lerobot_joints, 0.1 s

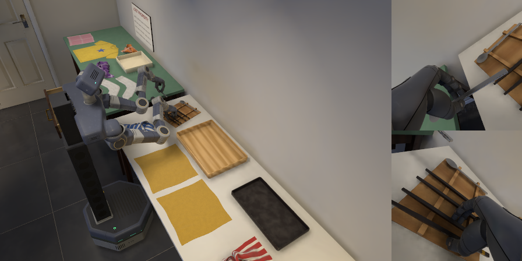R joints -8 69 -71 63 33 -73 54, 573 131 828, 0 0 -100, 97 25 0, 34, tips 15 21 124, 24 70 125, 6 70 125, -10 40 66, -22 39 60. L joints -16 76 66 81 -42 -87 -48, 599 353 932, 0 0 -100, -100 -9 0, 5, tips 16 -36 124, 24 -55 125, 7 -56 125, -11 -43 56, -22 -42 51. Torso joints 487. Base. Camera -98 -1405 2159, 38 65 -66, 87 -50 0
{"right_j1.pos": -7.8, "right_j2.pos": 68.9, "right_j3.pos": -70.6, "right_j4.pos": 63.0, "right_j5.pos": 33.0, "right_j6.pos": -73.5, "right_j7.pos": 54.2, "right_grip.pos": 36, "right_thumb_x.pos": 14.7, "right_thumb_y.pos": 20.9, "right_thumb_z.pos": 124.2, "right_index_x.pos": 23.7, "right_index_y.pos": 70.2, "right_index_z.pos": 125.4, "right_middle_x.pos": 6.0, "right_middle_y.pos": 70.2, "right_middle_z.pos": 125.1, "right_ring_x.pos": -9.8, "right_ring_y.pos": 40.1, "right_ring_z.pos": 66.5, "right_little_x.pos": -21.7, "right_little_y.pos": 38.6, "right_little_z.pos": 59.7, "left_j1.pos": -16.3, "left_j2.pos": 75.8, "left_j3.pos": 65.5, "left_j4.pos": 81.4, "left_j5.pos": -41.9, "left_j6.pos": -87.2, "left_j7.pos": -48.3, "left_grip.pos": 5, "left_thumb_x.pos": 15.8, "left_thumb_y.pos": -35.6, "left_thumb_z.pos": 124.1, "left_index_x.pos": 23.9, "left_index_y.pos": -55.1, "left_index_z.pos": 125.5, "left_middle_x.pos": 6.9, "left_middle_y.pos": -56.2, "left_middle_z.pos": 125.4, "left_ring_x.pos": -10.5, "left_ring_y.pos": -42.7, "left_ring_z.pos": 55.5, "left_little_x.pos": -22.2, "left_little_y.pos": -42.2, "left_little_z.pos": 50.7, "t1.pos": 487.2, "forward.pos": 0.0, "left.pos": 0.0, "turn_left.pos": 0.0}

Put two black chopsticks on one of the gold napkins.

{"right_j1.pos": -7.8, "right_j2.pos": 68.9, "right_j3.pos": -70.6, "right_j4.pos": 63.1, "right_j5.pos": 33.0, "right_j6.pos": -73.5, "right_j7.pos": 54.2, "right_grip.pos": 28, "right_thumb_x.pos": 14.7, "right_thumb_y.pos": 23.9, "right_thumb_z.pos": 124.2, "right_index_x.pos": 23.7, "right_index_y.pos": 65.2, "right_index_z.pos": 125.4, "right_middle_x.pos": 6.0, "right_middle_y.pos": 65.2, "right_middle_z.pos": 125.1, "right_ring_x.pos": -9.9, "right_ring_y.pos": 40.2, "right_ring_z.pos": 66.6, "right_little_x.pos": -21.5, "right_little_y.pos": 38.6, "right_little_z.pos": 59.6, "left_j1.pos": -16.3, "left_j2.pos": 75.8, "left_j3.pos": 65.5, "left_j4.pos": 81.4, "left_j5.pos": -41.9, "left_j6.pos": -87.3, "left_j7.pos": -48.3, "left_grip.pos": 0, "left_thumb_x.pos": 18.2, "left_thumb_y.pos": -52.5, "left_thumb_z.pos": 118.1, "left_index_x.pos": 21.7, "left_index_y.pos": -46.0, "left_index_z.pos": 121.7, "left_middle_x.pos": 6.1, "left_middle_y.pos": -48.5, "left_middle_z.pos": 121.6, "left_ring_x.pos": -10.8, "left_ring_y.pos": -42.9, "left_ring_z.pos": 55.3, "left_little_x.pos": -21.8, "left_little_y.pos": -42.2, "left_little_z.pos": 50.6, "t1.pos": 487.2, "forward.pos": 0.0, "left.pos": 0.0, "turn_left.pos": 0.0}
